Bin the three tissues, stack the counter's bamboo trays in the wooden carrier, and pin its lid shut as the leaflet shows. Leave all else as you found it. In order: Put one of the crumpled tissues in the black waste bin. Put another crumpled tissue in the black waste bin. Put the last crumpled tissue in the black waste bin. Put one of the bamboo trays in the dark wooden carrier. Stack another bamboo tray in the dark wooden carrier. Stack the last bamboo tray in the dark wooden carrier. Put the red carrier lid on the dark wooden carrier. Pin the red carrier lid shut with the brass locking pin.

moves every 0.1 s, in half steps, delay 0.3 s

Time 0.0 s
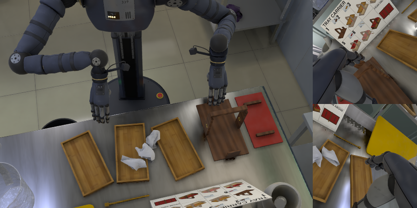C561 R450817424500600500502500400096t515488623i521606624m504606625r487607622l472604602e369781454 L558820446500600500498500600096t515512623i521394624m504394625r487393622l472396602e582808538

hold
B500500506
B500500521
L501500501 B500500540
B500500552
R507498502 L506502503 B500500554
B500500546
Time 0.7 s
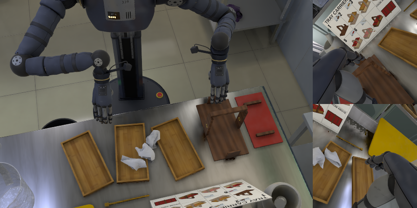C561 R454818424500600500506500400096t515488623i521606624m504606625r487607622l472604602e371781452 L561820450500600500494500600096t515512623i521394624m504394625r487393622l472396602e582808541

B500500530
R493500498
L493498495
hold
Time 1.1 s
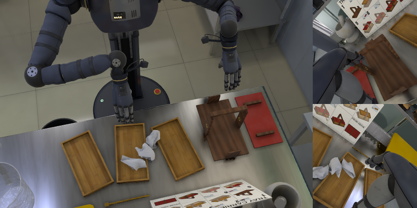C561 R473817424500600500521500402096t515488623i521606624m504606625r487607622l472604602e386781439 L575820466500600500479500598096t515512623i521394624m504394625r487393622l472396602e580808559

hold
R501500501
hold
hold
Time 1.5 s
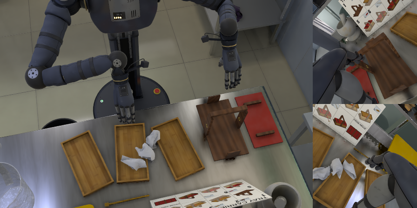C561 R473817424500600500521500402096t515488623i521606624m504606625r487607622l472604602e388781438 L575820466500600500479500598096t515512623i521394624m504394625r487393622l472396602e580808561

hold
R499512487500504500500t500502501i500498501m500498500r500498500l500498501
R501524472500510500500t500510501i500490501m500489500r500489500l500492504
R504540453500516500500t500511501i500489501m500488500r500488500l500492504
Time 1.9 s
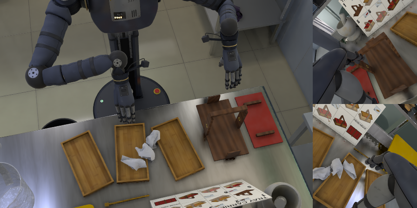C561 R473817424500600500521500402096t515488623i521606624m504606625r487607622l472604602e388781438 L575820467500600500479500598096t515512623i521394624m504394625r487393622l472396602e580808561

R504554436500522500500t500507500i500495500m500490500r500490500
R504568424500526500500t500504500i500496500l501497502
R504576415499528499500t500508501i500496500e530524503
R504578412499530499500t500502500i500497500e538522500
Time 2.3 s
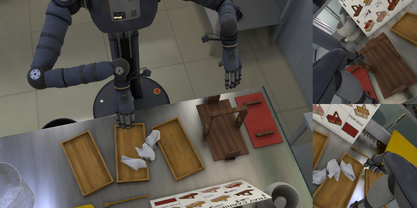C561 R473824417500600500512500401083t515498624i521595626m504596625r488596622l472597606e389783439 L575820467500600500479500598096t515512623i521394624m504394625r487393622l472396602e580808561

R505576414499530499500
R505576428497526500500
R502574446497518500500
R500562470500510500500
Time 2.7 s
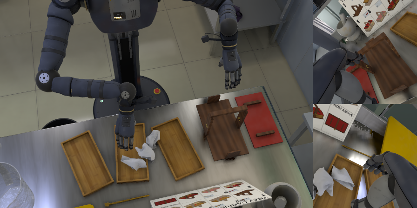C561 R474840398500600501491501400075t515503625i521592625m504593625r488593622l473593608e395789439 L575820467500600500479500598096t515512623i521394624m504394625r487393622l472396602e580808561

R501544489
R500522497497502500500
hold
hold
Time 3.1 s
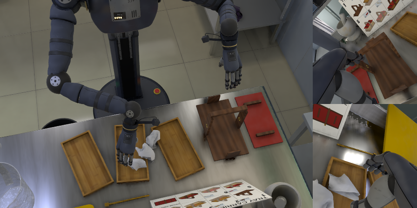C561 R475854389500600501480501402077t515501624i521592625m504593625r488593622l473593608e404795441 L575820467500600500479500598096t515512623i521394624m504394625r487393622l472396602e580808561

R503516500t500505500i500496500m500496500r500496500l499496501
R504534499t500506500i500495500m500495500l499495501e510508505
R506550497t500506500m500495500r500495500l499494501e517514506
R506560497t500506500i500495500m500495500r500495500l500498500e521520511
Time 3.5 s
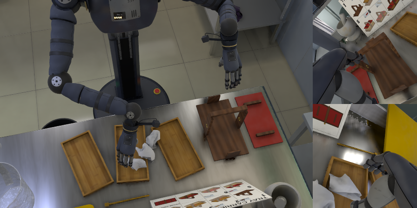C561 R475856388500600500479500402077t515501624i521592625m504593625r488593622l473593608e405796441 L575820467500600500479500598096t515512623i521394624m504394625r487393622l472396602e580808561

R504562499t500505500i500495500m500495500r500495500l500501499
R503556500t500505500i500495500m500495500r500495500l499503498
R500546500t500505500i500495500m500495500r500495500l499504498
R500536500t500504500i500495500m500495500r500495500l499504498
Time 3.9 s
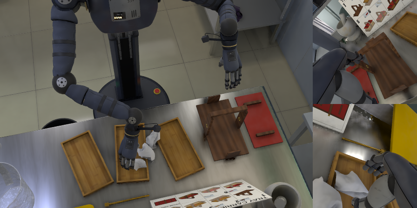C561 R476868388500600500479500402063t515508624i521586625m504587625r488587622l473583611e408799443 L575820467500600500479500598096t515512623i521394624m504394625r487393622l472396602e580808561

R500520500t500504500i500495500m500495500r500495500l499507498
Rt500504500i500495500m500495500r500495500l499508498
Rt500504500i500495500m500495500r500495500
Rt500504500i500495500m500495500r500495500
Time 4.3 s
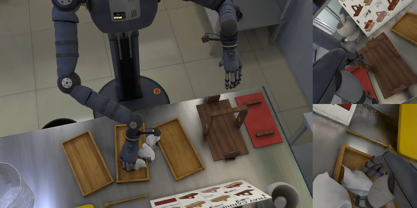C561 R476877388500600500479500402051t515514624i521580625m504581625r488581622l473583611e412803446 L575820467500600500479500598096t515512623i521394624m504394625r487393622l472396602e580808561

Rt500504500i500495500m500495500r500495500
Ri500495500m500495500r500495500
Rt500503500i500495500m500495500r500495500
Rt500503500i500495500m500495500r500495500
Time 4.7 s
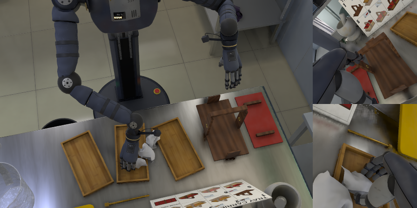C561 R476877388500600500479500402041t515518624i521574625m504574625r488575622l472590609e412804446 L575820467500600500479500598096t515512623i521394624m504394625r487393622l472396602e580808561

Rt500503500i500495500m500495500r500495500
Rt500503500i500495500m500495500r500495500
Rt500503500i500495500m500495500r500495500
Rt500504500i500494500m500495500r500495500
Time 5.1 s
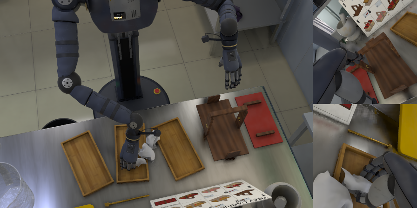C561 R476877388500600500479500402031t515522624i521567625m504568625r488569622l472590609e412804446 L575820467500600500479500598096t515512623i521394624m504394625r487393622l472396602e580808561

Ri500494500m500495500r500495500
Rt500504500i500494500m500495500r500495500
Rt500504500i500494500m500495500r500494500
Ri500494500m500495500r500494500
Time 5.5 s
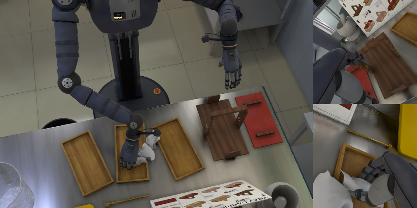C561 R476877388500600500479500402021t515525624i521561626m504562626r488562622l472590609e412804446 L575820467500600500479500598096t515512623i521394624m504394625r487393622l472396602e580808561

Rt499504500i500494500m500494500r500494500
Rt499504500i500494499m500494500r500494500
Rt500504500i500493498m500494499r500494500
R500496500t500504500m500494499r500494500
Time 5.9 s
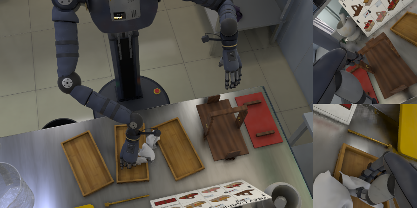C561 R476877388500600500479500402010t516529624i521554626m504556626r488556622l472590609e412804446 L575820467500600500479500598096t515512623i521394624m504394625r487393622l472396602e580808561

R500482500t500504500m500495500
R499460499t500504500
R497432500t500505500e478470482
R493410504t500506500e468462477
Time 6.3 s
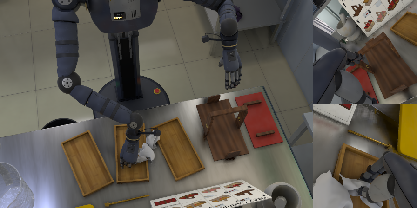C561 R477877388500600500479500402000t515534624i521548625m504549625r488548622l472590609e412804446 L575820467500600500479500598096t515512623i521394624m504394625r487393622l472396602e580808561

R471410521503504500500t500507499e447468483
R442426540503508500500t500508499i500501500e425478495
R414460560504512499500t501511497i499497499m500497498e407490511
R396494573506516500500t502523491i499489496m500494496l500499500e400502526
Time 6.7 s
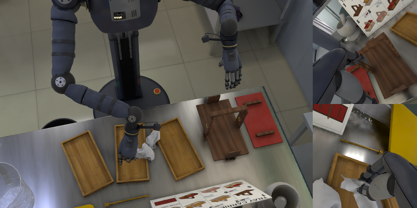C561 R475861389500600500479500402000t515536625i521549625m504547626r488547622l472590609e407798442 L575820467500600500479500598096t515512623i521394624m504394625r487393622l472396602e580808561

R389512580506516500500t504533484i498482492m501490494e398506536
R389514580506516500500t504536481i497479490l500498501e399500543
R389514580506518500500t504535482l500497501e401494549
R389514580506518500500
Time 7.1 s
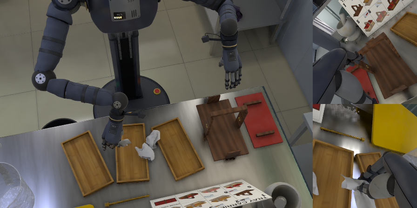C561 R457854402501600502470502405000t515539625i522551626m503547626r488547622l472589609e388796444 L575820467500600500479500598096t515512623i521394624m504394625r487393622l472396602e580808561

R389514580506516500500l500499500
R389512580506516500500
R389514580506516500500
R390514578506516500500l500499500
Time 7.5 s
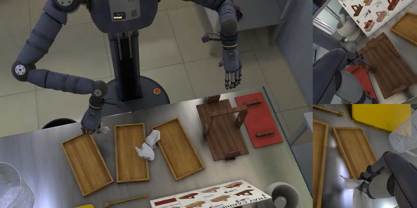C561 R433857419502600505458505409000t515540625i522551626m503547625r488547622l472587610e367795455 L575820467500600500479500598096t515512623i521394624m504394625r487393622l472396602e580808561

R390512578506516500500e425440569
R390512578506516500500
R390512578506518500500
R390512578506518500500
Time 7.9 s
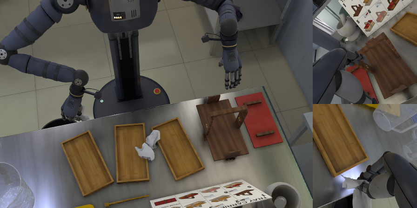C561 R409860436503600508448508415000t515540625i522551626m503547625r488547622l472586610e348788470 L575820467500600500479500598096t515512623i521394624m504394625r487393622l472396602e580808561

R392512577506516500500
R392516577506516500500
R396532576504516499500
R402552570503518500500
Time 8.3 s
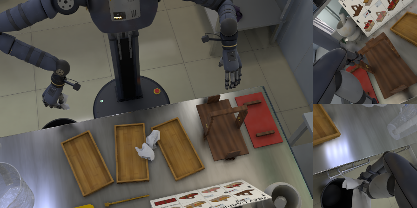C561 R385862453504599511437511423000t515540625i522551626m503547625r488547622l472586610e334772486 L575820467500600500479500598096t515512623i521394624m504394625r487393622l472396602e580808561

R417578560503518500500
R434600546503518500500
R458618531503516500500
R475628517501514501500
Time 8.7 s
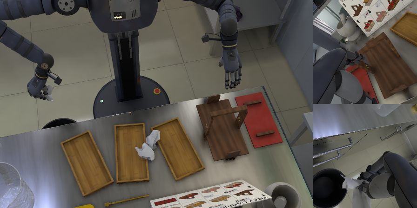C561 R363871469506599513428513432000t515540625i522551626m503547625r488547622l472586610e330759495 L575820467500600500479500598096t515512623i521394624m504394625r487393622l472396602e580808561

R485632511500512503500e534610472
R491632508500512503500e544612477
R496630504499512501500e552610485
R494632508500512503500
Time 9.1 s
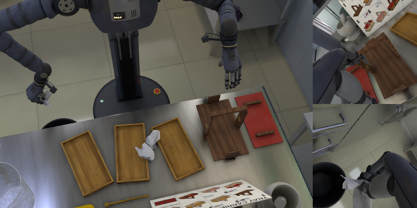C561 R355898475508599514421515441000t515540625i522551626m503547625r488547622l472586610e332774492 L575820467500600500479500598096t515512623i521394624m504394625r487393622l472396602e580808561

R493632504500510503500e566614519
R493630504499510501500e572614543
R491616505499510501500e578604553
R490600507498510504500e589592544
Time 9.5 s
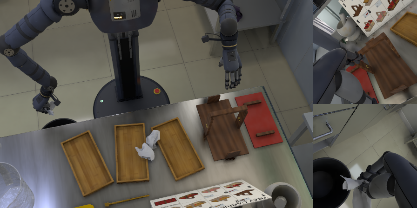C561 R353927476508599513416514448000t515540625i523551626m503547625r488547622l472586610e343798488 L575820467500600500479500598096t515512623i521394624m504394625r487393622l472396602e580808561

R491576505498508504500e585572525
R496552504500504503500e576552512
R494528500500502503500e549530504
R499510499e520512501
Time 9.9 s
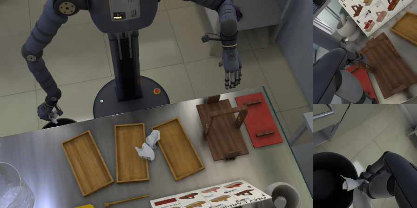C561 R352951478509599512412513454000t515541625i523551626m503547625r488547622l472586610e361820498 L575820467500600500479500598096t515512623i521394624m504394625r487393622l472396602e580808561

Re503502500
hold
hold
hold
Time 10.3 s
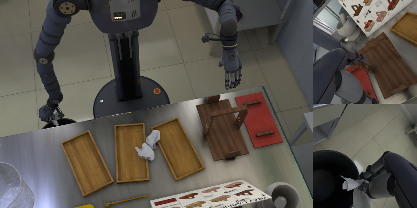C561 R352956478508599511411512455000t515541624i523551626m503547625r488547622l472586610e372828499 L575820467500600500479500598096t515512623i521394624m504394625r487393622l472396602e580808561

Rt504531484i497481491m502492495r499501500
Rt502512495i498499499m500508501r498515502l500503499
Rt500479501i500526502m499528503r498534502l501505499
Rt501464501i500537500m500543500r499538501l500508498
Rt500458501i500534499m501537499r500528499
Ri499520498m502520498r501512498
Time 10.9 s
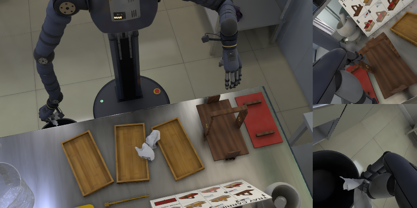C561 R352956478508599511411512455000t515542624i521554626m503551626r486555623l472587609e372828499 L575820467500600500479500598096t515512623i521394624m504394625r487393622l472396602e580808561

Rt499489498i500509498m501507498r501505498
Rt500497499i500504499m500502499r501506498
hold
hold
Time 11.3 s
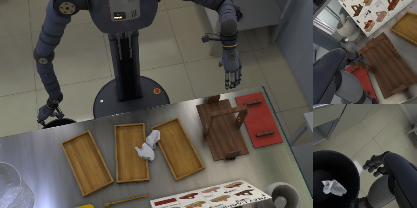C561 R352956478508599511411512455074t515502625i521590626m504592626r486588623l472594608e372828499 L575820467500600500479500598096t515512623i521394624m504394625r487393622l472396602e580808561

hold
hold
hold
hold
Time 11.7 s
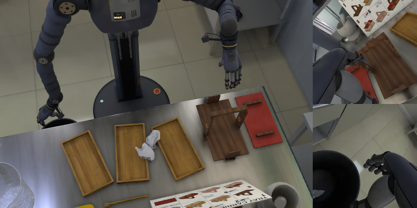C561 R352956478508599511411512455077t515501624i521593625m504593625r487593621l472594607e372828499 L575820467500600500479500598096t515512623i521394624m504394625r487393622l472396602e580808561

hold
hold
hold
hold
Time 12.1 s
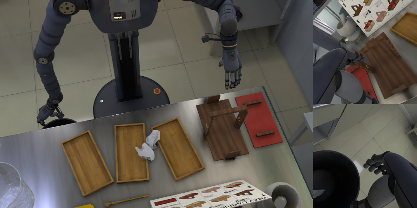C561 R352956478508599511411512455077t515501624i521593625m504593625r487593621l472594607e372828499 L575820467500600500479500598096t515512623i521394624m504394625r487393622l472396602e580808561

R500482500
R501460499500496500500
R502434496501494499500
R506414495500492497500
R506390495500490497500e406406486
R509374495501490499500e413394482
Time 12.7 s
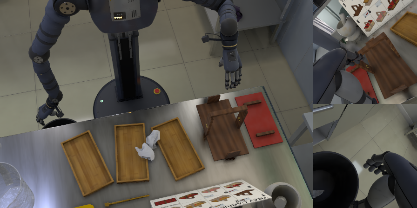C561 R352952478507599511412512454077t515501624i521593625m504593625r487593621l472594607e365824499 L575820467500600500479500598096t515512623i521394624m504394625r487393622l472396602e580808561

R509366492501490499500e423388487
R509364492500488497500e435388489
R507364493500488497500
R509366495500488497500
